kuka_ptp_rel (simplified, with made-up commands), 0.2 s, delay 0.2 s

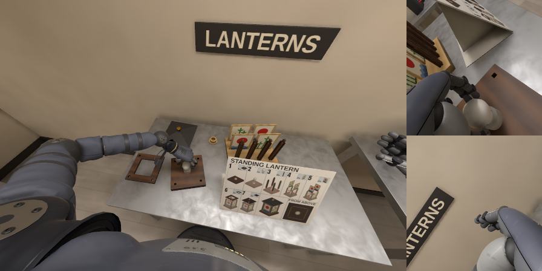R joints -12 21 56 134 81 -63 65, 409 -392 488, 66 76 -2, 75 -65 -8, 96, tips 15 -12 123, 21 106 124, 4 106 125, -13 107 122, -28 104 102. L joints 51 51 -85 93 98 -42 -61, 442 177 93, 0 1 -100, -7 100 1, 48, tips 15 -15 124, 23 -79 125, 6 -78 126, -10 -40 66, -21 -39 60. Torso joints 838. Base. Head 12 50. Camera 125 17 764, 62 13 -77, 21 -98 0

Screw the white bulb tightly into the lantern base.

R: PTP_REL {A1 -0.03, A2 -0.01, A3 0.08, A4 0.01, A5 0.08, A6 -0.02, A7 -0.03}
L: PTP_REL {A1 -10.44, A2 0.22, A3 10.77, A4 5.10, A5 -24.44, A6 -2.31, A7 29.10}
L: GRIP(48.7)
